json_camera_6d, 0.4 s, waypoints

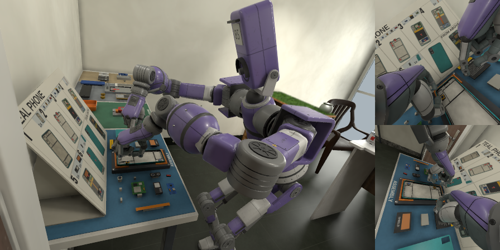R -206 21 764, -13 83 55, -27 50 -82, 0, tips 33 78 94, 28 110 121, 5 40 64, -10 37 59. L -196 108 637, -22 88 43, 96 11 26, 9, tips 17 -30 106, 18 -64 108, 6 -44 74, -10 -40 66. Base. Camera 442, 17 -89 -42
{"right": {"position": [-0.206, 0.021, 0.764], "rotation": [0.953, 0.254, -0.164, -0.275, 0.502, -0.820], "gripper": 0.000, "thumb": [0.033, 0.078, 0.094], "index": [0.028, 0.110, 0.121], "middle": [0.005, 0.040, 0.064], "ring": [-0.010, 0.037, 0.059]}, "left": {"position": [-0.196, 0.108, 0.637], "rotation": [-0.187, -0.465, 0.865, 0.958, 0.108, 0.265], "gripper": 0.009, "thumb": [0.017, -0.030, 0.106], "index": [0.018, -0.064, 0.108], "middle": [0.006, -0.044, 0.074], "ring": [-0.010, -0.040, 0.066]}, "base": [0.000, 0.000, 0.000]}

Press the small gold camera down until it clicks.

{"right": {"position": [-0.206, 0.021, 0.764], "rotation": [0.953, 0.255, -0.163, -0.275, 0.502, -0.820], "gripper": 0.000, "thumb": [0.032, 0.078, 0.095], "index": [0.029, 0.109, 0.122], "middle": [0.005, 0.040, 0.064], "ring": [-0.010, 0.037, 0.059]}, "left": {"position": [-0.190, 0.106, 0.638], "rotation": [0.273, -0.380, 0.884, 0.939, 0.306, -0.159], "gripper": 0.009, "thumb": [0.017, -0.030, 0.106], "index": [0.018, -0.064, 0.108], "middle": [0.006, -0.044, 0.074], "ring": [-0.010, -0.041, 0.066]}, "base": [0.000, 0.000, 0.000]}
